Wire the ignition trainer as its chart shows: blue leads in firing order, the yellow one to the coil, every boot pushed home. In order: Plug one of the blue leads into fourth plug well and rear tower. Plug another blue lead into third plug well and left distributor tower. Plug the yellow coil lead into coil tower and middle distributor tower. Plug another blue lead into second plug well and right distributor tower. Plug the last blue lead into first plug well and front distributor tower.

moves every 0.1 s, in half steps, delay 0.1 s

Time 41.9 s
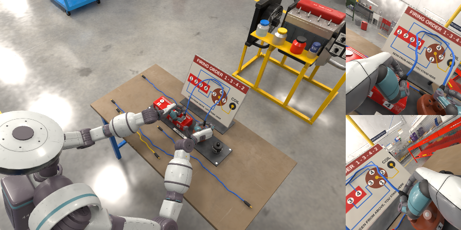C552 R554814478510535593599500490001t526542633i527571635m508556579e492822323 L526820496584550481478500403001t527457633i527428635m509444579e365829460

hold
hold
hold
hold
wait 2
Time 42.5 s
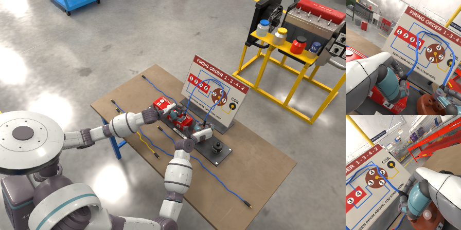C552 R554814478510535593599500490001t526542633i527571635m508556579e492822323 L526820496584550481478500403001t527457633i527428635m509444579e365829460

hold
hold
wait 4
Lt498485493i503517490
hold
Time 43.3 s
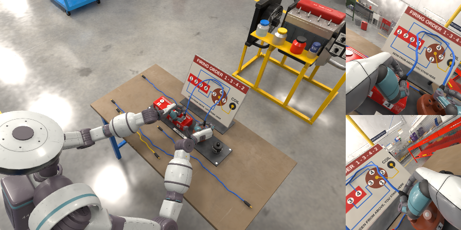C552 R554814478510535593599500490001t525542633i527571635m508556579e492822323 L526820496584550481477500403001t527457633i527428635m509444579e365829460

Rt501516492i503485491
hold
hold
hold
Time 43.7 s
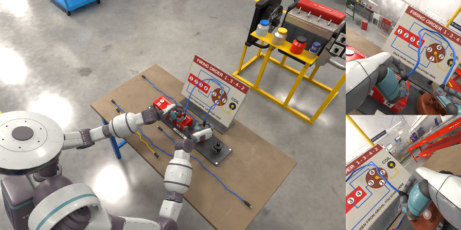C552 R554814478510535593599500490001t525542633i527571635m508556579e492822323 L525820495584550481478500403001t526457633i533429635m509444579e364829459

hold
hold
hold
hold
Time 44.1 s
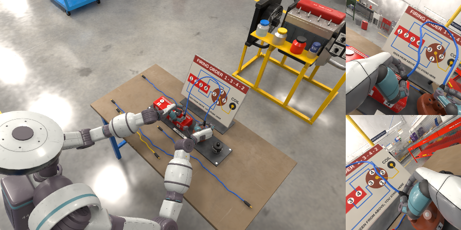C552 R554814478510535593599500490001t524542633i527571635m508556579e492822323 L525820495584550480478500403001t526458633i533429635m509444579e364829459

Lt500485492
hold
hold
hold
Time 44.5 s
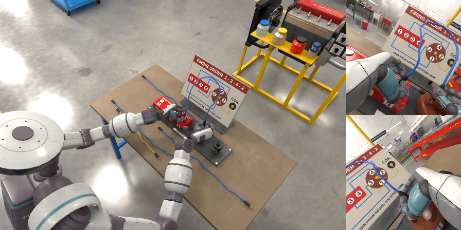C552 R554814478510535593599500490001t524542633i527571635m508556579e492822323 L525820495584550480478500403001t526458633i533429635m509444579e364829459

hold
hold
hold
hold
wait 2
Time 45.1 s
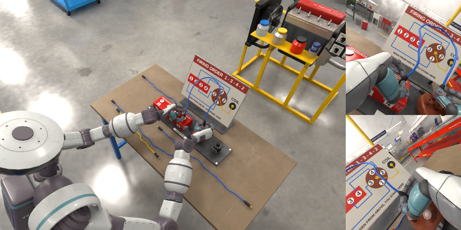C552 R554814478510535593599500490001t524542633i527571635m508556579e492822323 L525820495584550480478500403001t526458633i533429635m509444579e364829459

Lt501484492
hold
hold
hold
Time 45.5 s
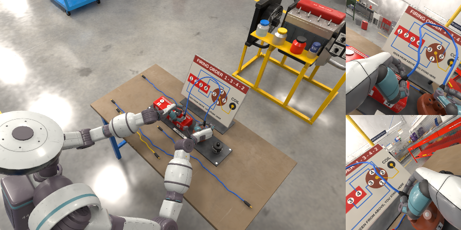C552 R554814478510535593599500490001t524542633i527571635m508556579e492822323 L525820495584550481478500403001t526458633i533429635m509444579e364829459

hold
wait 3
R502504501
R505506503e504498500
R505508503e503498499
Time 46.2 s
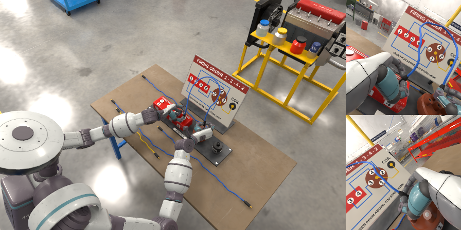C552 R554814478510535593599500490001t524542633i527571635m508556579e492822323 L525820495584550480478500403001t526458633i533429635m509444579e364829459

R504506502
R501506503 Lt502484492
R501506503
R499506502
